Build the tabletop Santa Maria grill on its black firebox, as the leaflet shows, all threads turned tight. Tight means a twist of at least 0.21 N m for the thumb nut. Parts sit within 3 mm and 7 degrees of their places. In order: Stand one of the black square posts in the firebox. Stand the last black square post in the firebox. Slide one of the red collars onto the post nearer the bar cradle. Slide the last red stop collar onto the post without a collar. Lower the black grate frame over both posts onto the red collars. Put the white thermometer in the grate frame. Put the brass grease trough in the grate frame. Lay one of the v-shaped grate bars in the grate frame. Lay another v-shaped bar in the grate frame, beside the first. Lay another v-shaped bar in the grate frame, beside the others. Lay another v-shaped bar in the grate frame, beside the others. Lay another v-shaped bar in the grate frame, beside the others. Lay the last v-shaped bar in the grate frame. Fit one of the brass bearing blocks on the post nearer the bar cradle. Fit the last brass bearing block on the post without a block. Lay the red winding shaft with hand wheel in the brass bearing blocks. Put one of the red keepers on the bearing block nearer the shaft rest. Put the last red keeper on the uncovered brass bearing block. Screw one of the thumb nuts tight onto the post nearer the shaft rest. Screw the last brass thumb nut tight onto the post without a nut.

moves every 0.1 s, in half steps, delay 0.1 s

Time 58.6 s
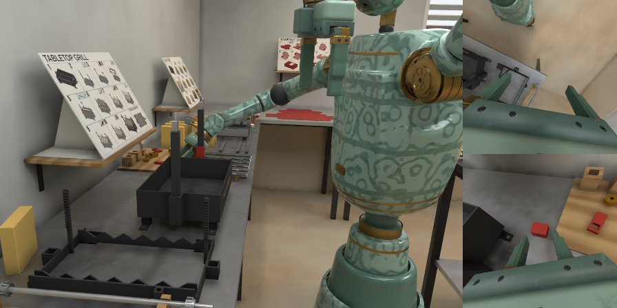C515 R449606604434567466455500589046e549539633 L534514405499600500516500401110e607454400

R519480483505476497500
R528478476505470497500
R533484471505466497500
R538494470505464497500
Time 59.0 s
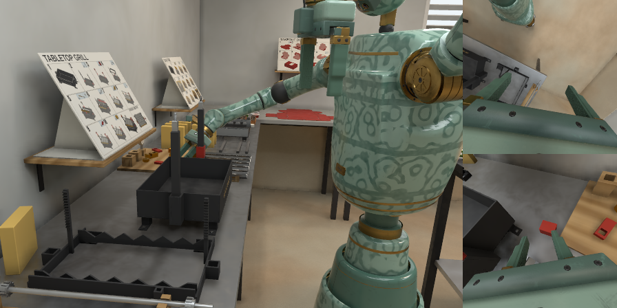C515 R454602599443570456438498578046e551537635 L534514405500600500516500401110e607454400

R536504470505466497500
R536512470505466497500
R535516472507466497500
R532514477507470497500
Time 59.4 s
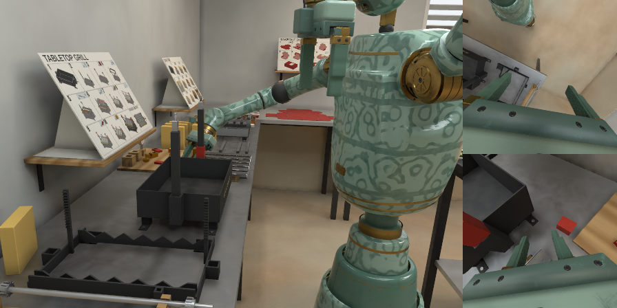C515 R461604593457573447420497560046e551538635 L534514405500600500516500401110e607454400

R525510482504476499500
R514506488502486498500
hold
hold
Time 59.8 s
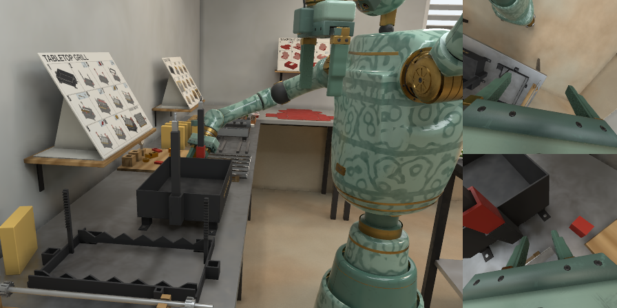C515 R465606590464574444414497551046e550538634 L534514405500600500516500401110e607454400

hold
B501499500
B504496500
B508492500
B513487500
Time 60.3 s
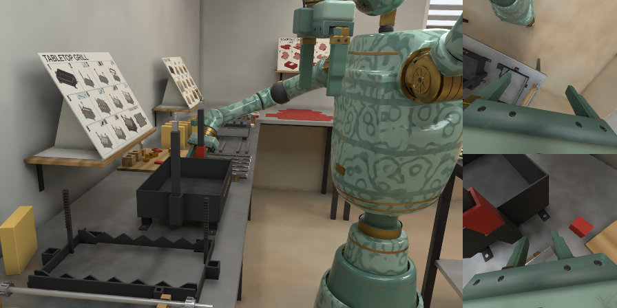C515 R464606591464575444414497551046e548538635 L533514406499600500516500401110e605454401

B518483500
B521480500
B524477500
B526474500
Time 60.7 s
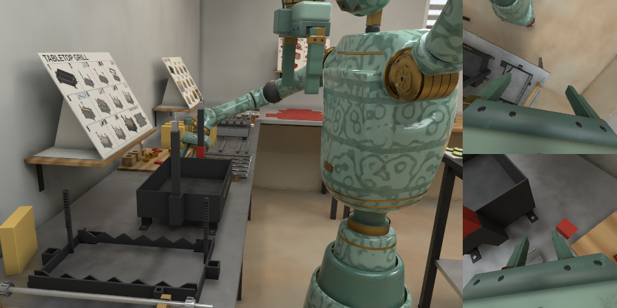C515 R455606597464575444414497551046e538538642 L524514412499600500516500401110e595454408

B528472500
B529472499
B529472499
B528472500
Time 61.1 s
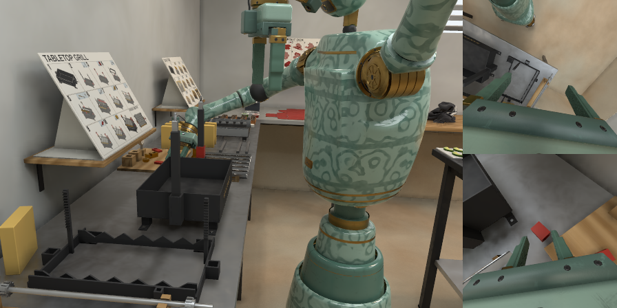C515 R441606607464575444414497551046e525538652 L510514422499600500516500401110e581454417

B526474500
B524476500
B522479500
B518483500
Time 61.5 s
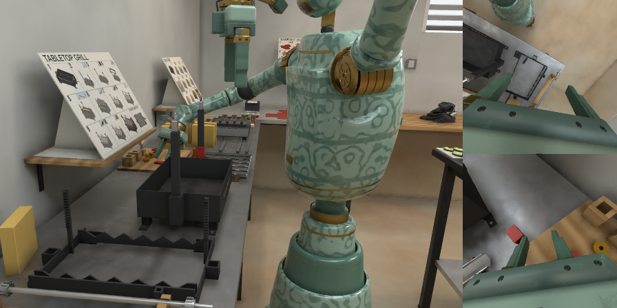C515 R429606616464574444414497551046e513538660 L497514431500600500516500401110e569454426

B513487500
B509491500
hold
hold
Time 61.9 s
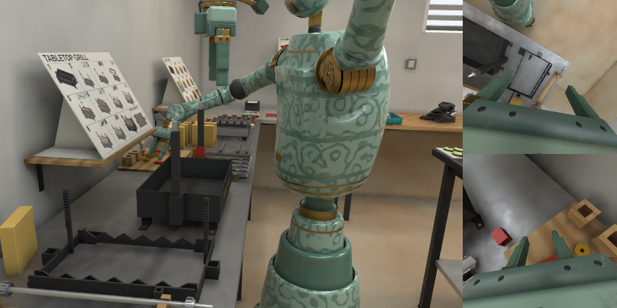C515 R423606620464574444414497551046e508538663 L492514435500600500516500401110e565454429

hold
hold
hold
R509488493502488498500
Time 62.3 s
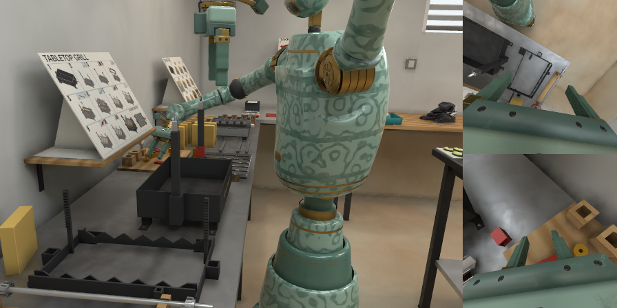C515 R423606620464575444414497551046e508538663 L492514435499600500516500401110e565454429

R523474486503476496500
R532470479505468497500
R536474478505466497500
R539486476505464497500
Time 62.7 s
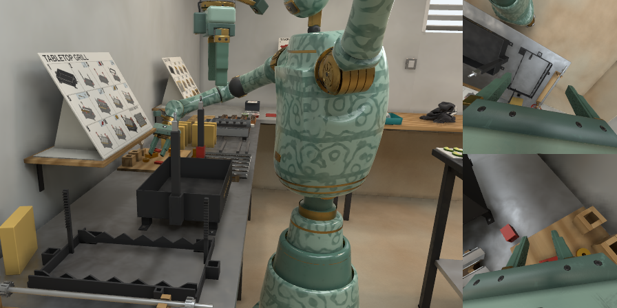C515 R428602617475577441406497535046e507535664 L492514434499600500516500401110e565454429

R541500475505464495500
R539514472507466495500
R535520472507466497500
R528522476504468499500
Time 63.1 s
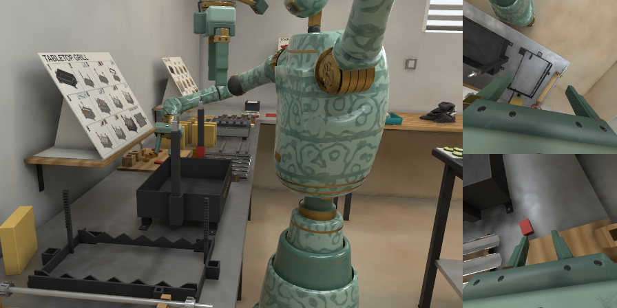C515 R436602611493580440401499511046e505535662 L492514435500600500516500401110e565454429

R521520481504476499500
R512514490502486498500
R505504497
hold
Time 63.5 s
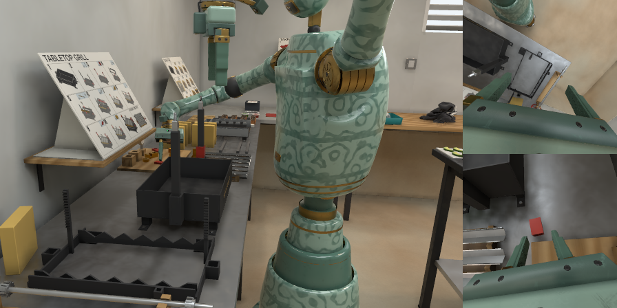C515 R439606608503581441400500495046e502536660 L492514435500600500516500401110e565454429

hold
hold
R506514487
R513530474500498500500
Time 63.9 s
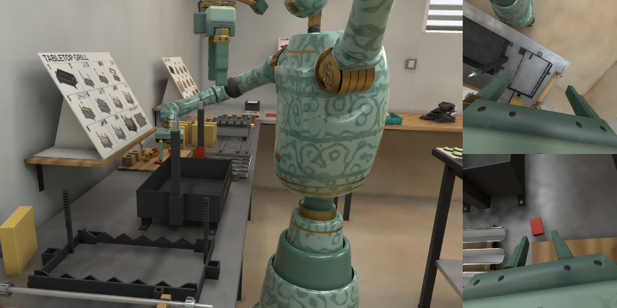C515 R440607607503581441400500496046e502537659 L492514435499600500516500401110e565454429

R514540468
R507540469
R503536472
R502532476
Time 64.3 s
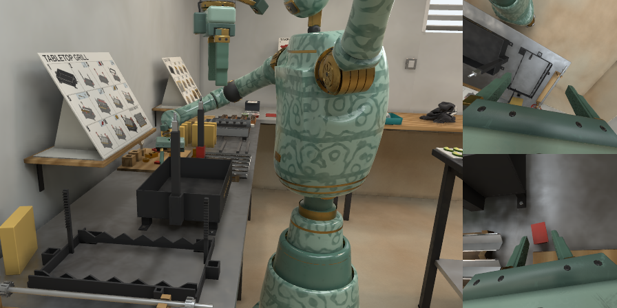C515 R442615601503581441400500494046e501542656 L492514435500600500516500401110e565454429

R500518486
hold
hold
R502498500500500500460
R502500500500500500460
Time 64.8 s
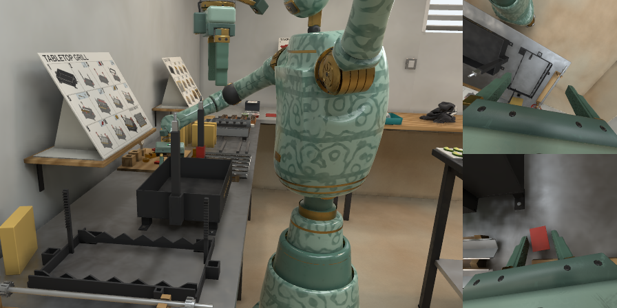C515 R442618599503581441400500495046e501543654 L492514435499600500516500401110e565454429

R500500500500500500463
hold
hold
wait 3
R501480504
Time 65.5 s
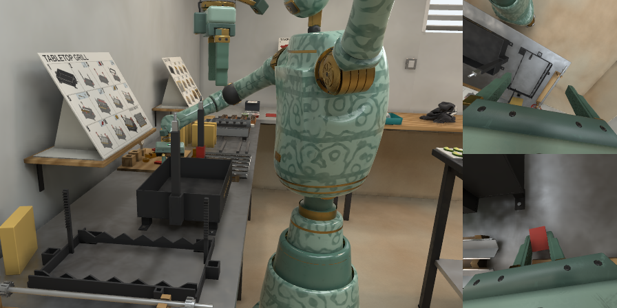C515 R442618599504581441400500495029e501543654 L492514435499600500516500401110e565454429

R500462510502498500500
R498462526500486500500
R497478540500474500500
R496490546500468500500
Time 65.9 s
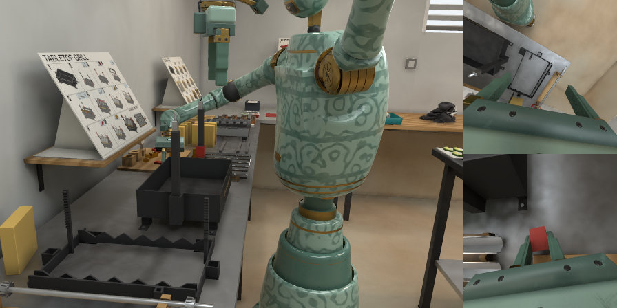C515 R441612603507581442401500488029e500539656 L492514435499600500516500401110e565454429

R496496548500466500500
R496498548500466500500
R496498550502468500500
R496502546502470500500
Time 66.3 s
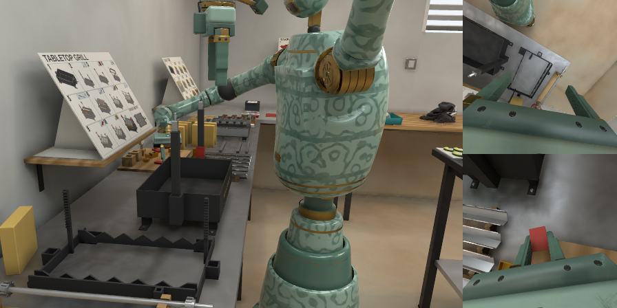C515 R440611613521581445406500465029e494538650 L492514435499600500516500401110e565454429

R495506540500472500500
R498514522500482500500
R501520508502494500513
R502516500
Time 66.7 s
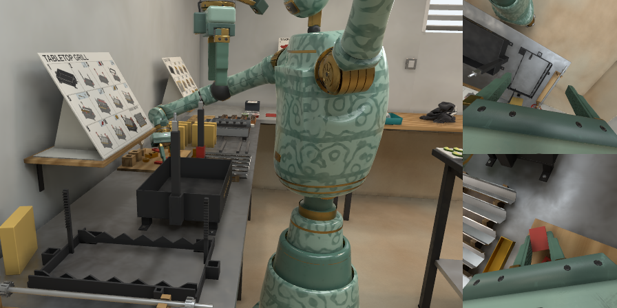C515 R440613620529581449413500451029e489538643 L492514435500600500516500401110e565454429

R502506500
hold
R500500500502498500500
R498500502511498506500
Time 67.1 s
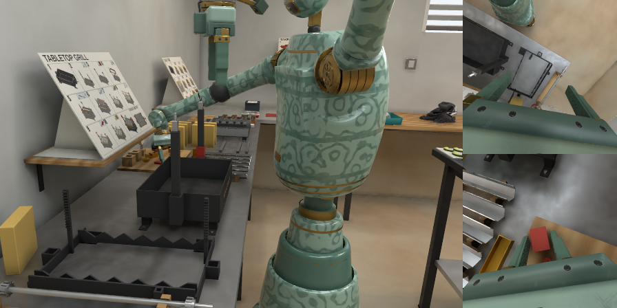C515 R440615620529581449413500451042e488539642 L492514435500600500516500401110e565454429

R500502502522500512500
R502500502528502517500
R500498500528502517500
R500498500530500517500
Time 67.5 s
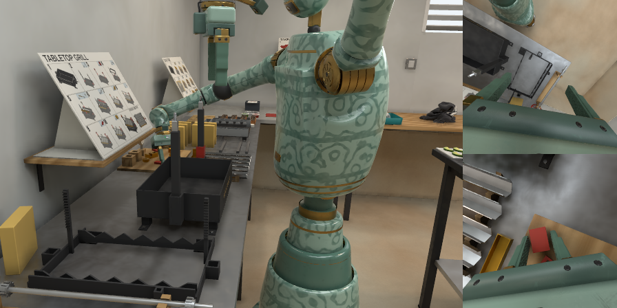C515 R440615620522590463413500450042e493535651 L492514435500600500516500401110e565454429

R500500500530500517500
R500502500530500517500
R500502500530500517500
R500500500530500517500
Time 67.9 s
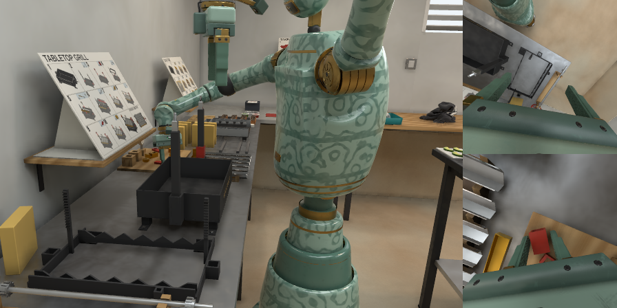C515 R440616620510598483413500450042e495533655 L492514435500600500516500401110e565454429

R500498502532500518500
R500500502532500518500
R500500500530500517500
R500500500530500517500
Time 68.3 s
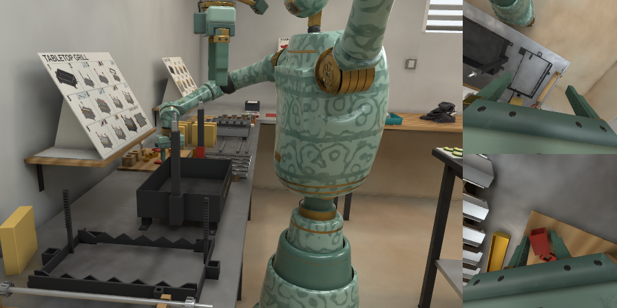C515 R439616620497600506413500450042e494531655 L492514435500600500516500401110e565454429

R500498502530500515500
R500496500528500515500
R500498500524500514500
hold
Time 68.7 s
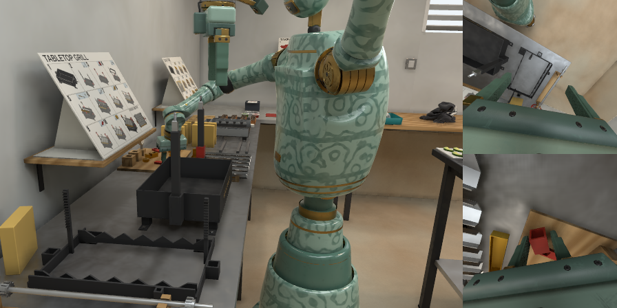C515 R439615620485595526413500450042e492531652 L492514435500600500516500401110e565454429

R500498500504500503500
hold
hold
hold
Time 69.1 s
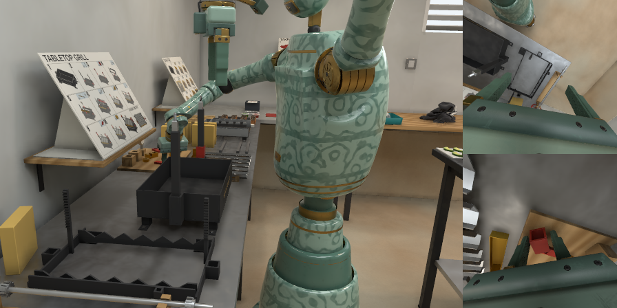C515 R439615620483594529413500450042e492531651 L492514435500600500516500401110e565454429

R502500500500500500460
R502500500500500500460
R502500500500500500460
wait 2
R500498500500500500460
hold
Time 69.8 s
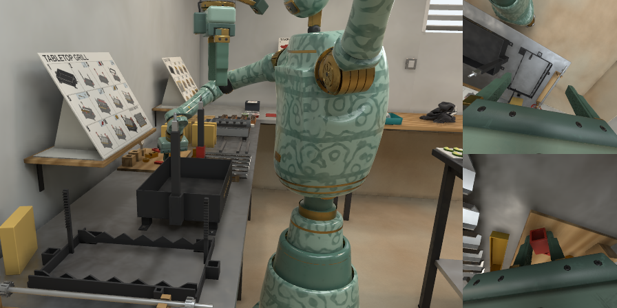C515 R439615620483594529413500450029e492531651 L492514435500600500516500401110e565454429

hold
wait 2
R502478500498502500500
R504456499496504499500
R508444491485506495500
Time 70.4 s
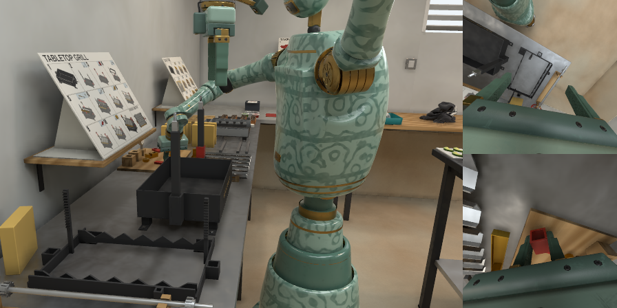C515 R440611620483595528413499451029e492529653 L492514435500600500516500401110e565454429

R513444486475510494500
R515444484469514493500
R515444482468514495500
R516442480466514494500
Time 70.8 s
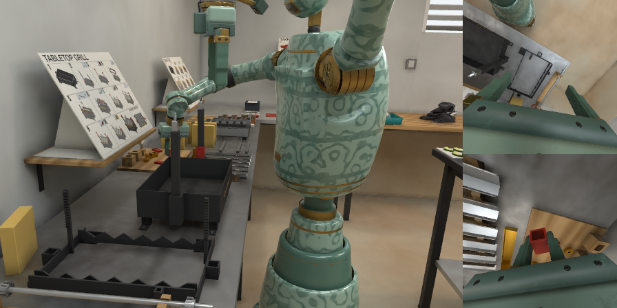C515 R442599617489599510409494460029e497524660 L492514435500600500516500401110e565454429

R516442480466514494500
R516444478466514496500
R518446477466516496500
R520446475466516498500
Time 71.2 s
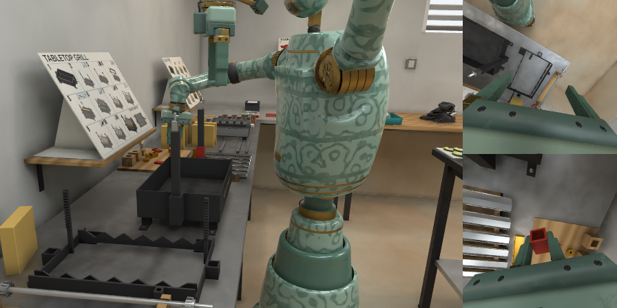C515 R446588612492599487405488472029e503521666 L492514435500600500516500401110e565454429

R523446473468514499500
R525446474467514501500
R523448473467514501500
R520454477469512501500
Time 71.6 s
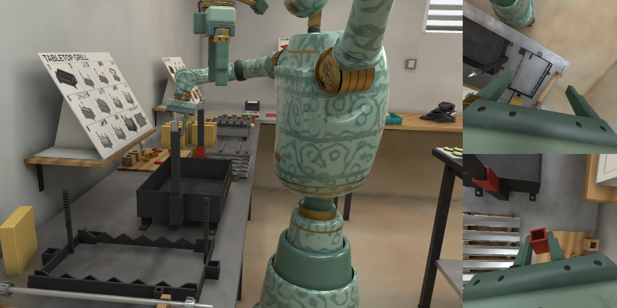C515 R450577607489593466402483486029e511518671 L492514435500600500516500401110e565454429

R515464482478510500500
R508480489488506500500
hold
R502498498498500500500
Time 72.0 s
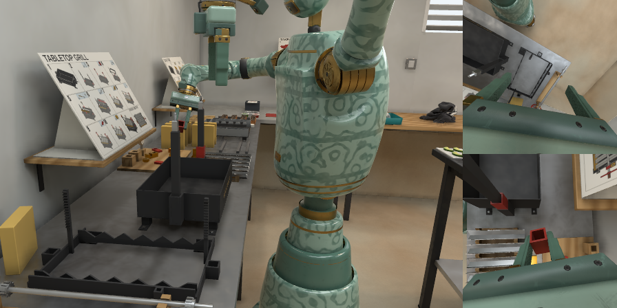C515 R452572604487589457402482492029e514517673 L492514435500600500516500401110e565454429

R502498500
hold
hold
B501506503
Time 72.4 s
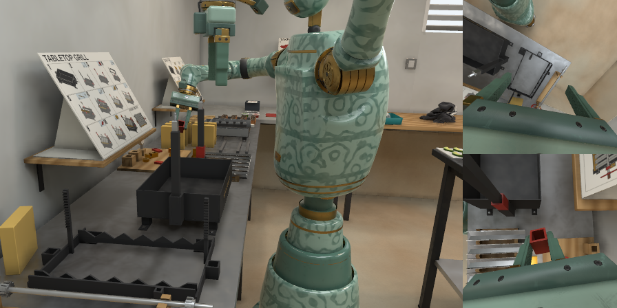C515 R452572604487589456402482492029e515517673 L492514435499600500516500401110e565454429

B504516508
B506527513
B508537519
B509546524
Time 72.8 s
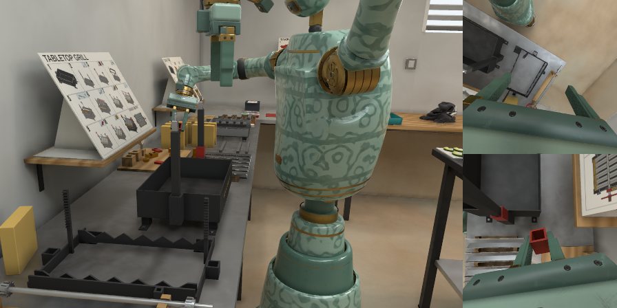C515 R450572589489589456402482489029e510517660 L495514421500600500520500402110e568454418

B510554527
B511560530
B513564532
B513566533
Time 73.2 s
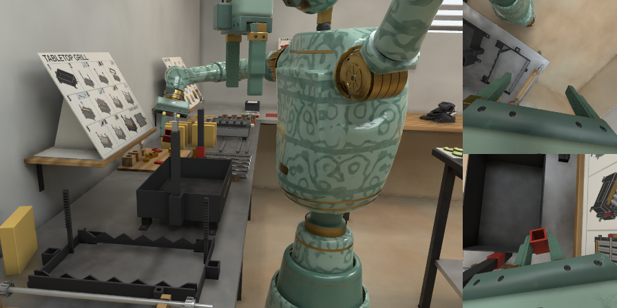C515 R446572553493589455404482480029e500517629 L506514390499600500528500404110e580454393

B512565532
B512561531
R501498503499500502500 B511557529
B510551525
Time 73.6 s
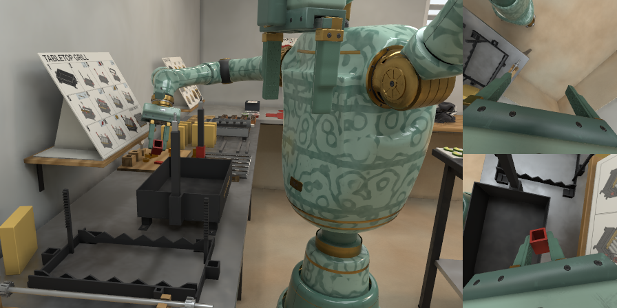C515 R446572515497589455406482471029e493517596 L521514357499600500537500407110e593454367

B509542521
B507532516
B504521510
B502510505
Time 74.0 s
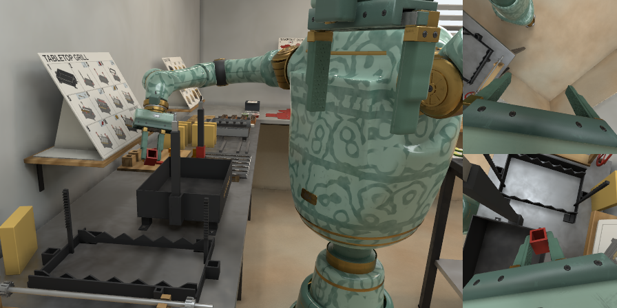C515 R448572493499589455407482467029e490517577 L530514340499600500541500409110e602454354

hold
hold
hold
hold
